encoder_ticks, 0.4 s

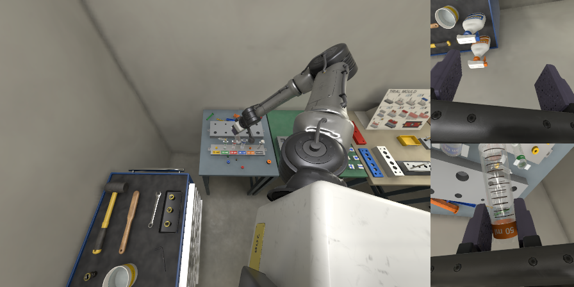R joints 73 104 -128 115 37 -28 81, 221 -576 225, 31 -11 -94, 58 81 9, 30. L joints 16 107 6 113 114 -103 25, 337 487 673, 0 0 -100, 0 100 0, 94. Torso joints 647. Base. Head -71 60. Camera 182 -64 920, 16 -48 -86, -95 -32 0
2879,3231,594,3356,2471,1726,2969,30,2226,3264,2116,3336,3349,877,2328,94,647,0,0,2048,1239,2726

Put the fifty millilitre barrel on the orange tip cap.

3014,3361,418,3476,2024,1501,3387,22,2225,3264,2116,3337,3348,878,2328,94,647,0,0,2048,1240,2726
